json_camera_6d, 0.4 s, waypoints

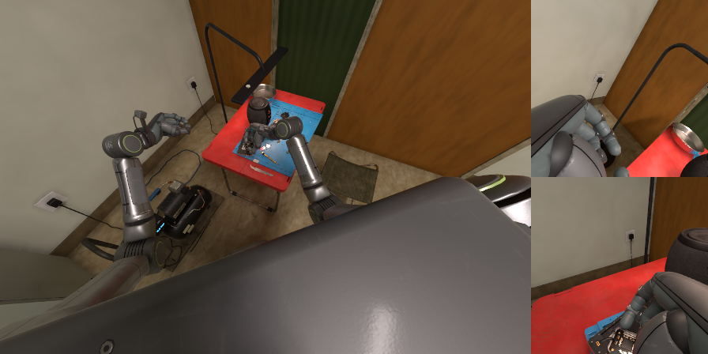R -85 -137 802, -53 60 60, -35 -80 49, 18, tips 21 30 129, 20 79 130, 8 54 75, -12 51 68, -26 50 61. L -298 -204 697, 75 -11 65, 54 67 -51, 7, tips 21 -38 128, 21 -74 130, 7 -52 88, -12 -48 79, -26 -46 71. Camera 654, 0 -52 -85
{"right": {"position": [-0.085, -0.137, 0.802], "rotation": [-0.772, -0.053, -0.634, -0.345, -0.802, 0.488], "gripper": 0.018, "thumb": [0.021, 0.030, 0.129], "index": [0.020, 0.079, 0.130], "middle": [0.008, 0.054, 0.075], "ring": [-0.012, 0.051, 0.068], "little": [-0.026, 0.050, 0.061]}, "left": {"position": [-0.298, -0.204, 0.697], "rotation": [0.380, -0.733, -0.564, 0.544, 0.670, -0.505], "gripper": 0.007, "thumb": [0.021, -0.038, 0.128], "index": [0.021, -0.074, 0.130], "middle": [0.007, -0.052, 0.088], "ring": [-0.012, -0.048, 0.079], "little": [-0.026, -0.046, 0.071]}}

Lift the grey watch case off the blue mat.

{"right": {"position": [-0.187, -0.146, 0.821], "rotation": [-0.759, -0.032, -0.650, -0.380, -0.789, 0.483], "gripper": 0.003, "thumb": [0.021, 0.038, 0.126], "index": [0.021, 0.071, 0.127], "middle": [0.008, 0.054, 0.074], "ring": [-0.012, 0.051, 0.067], "little": [-0.025, 0.049, 0.061]}, "left": {"position": [-0.279, -0.174, 0.772], "rotation": [0.639, -0.661, -0.394, 0.477, 0.742, -0.470], "gripper": 0.007, "thumb": [0.021, -0.038, 0.128], "index": [0.021, -0.073, 0.129], "middle": [0.007, -0.052, 0.089], "ring": [-0.012, -0.048, 0.079], "little": [-0.025, -0.046, 0.071]}}
